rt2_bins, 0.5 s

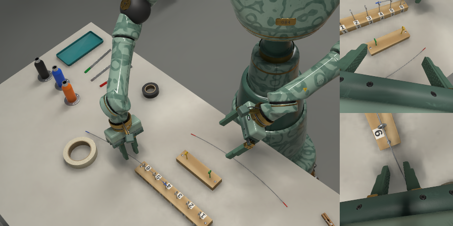R 453 -479 43, 22 8 -97, 68 -73 9, 28. L 448 -168 135, 14 -71 -69, -98 -18 -1, 110. Camera 1179 -151 1243, -59 -14 -80, -10 99 -10

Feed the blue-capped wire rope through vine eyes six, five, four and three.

0 118 117 122 133 121 130 190 128 128 128 128 128 128 0
